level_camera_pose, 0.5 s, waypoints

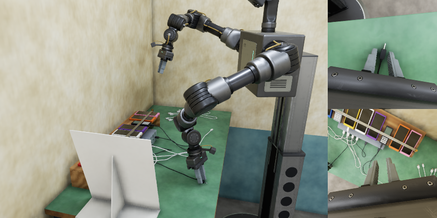R -20 309 1562, -29 95 -12, -38 0 93, 20. L 172 716 1079, 25 95 -17, -57 0 -82, 26. Base. Camera 732, 0 33 94, 100 0 0
R495577641471595488462500593020 L543679520525595483443500418026 B500500500

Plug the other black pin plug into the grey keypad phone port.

L543675520525595483443500418000
